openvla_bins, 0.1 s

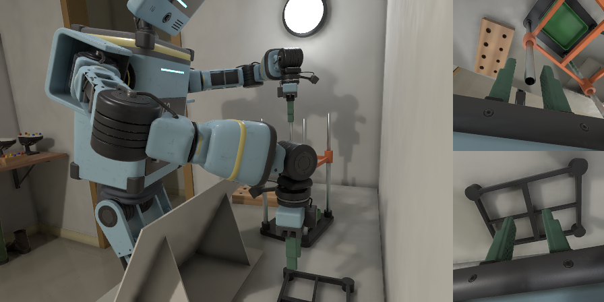R 140 220 583, 6 98 19, 38 -20 90, 36. L 232 -118 1012, 6 98 18, -24 19 -95, 33. Base. Camera 1176, -6 -98 -19

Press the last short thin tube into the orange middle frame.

128 128 128 128 128 128 83 128 128 128 128 128 128 78 128 128 128
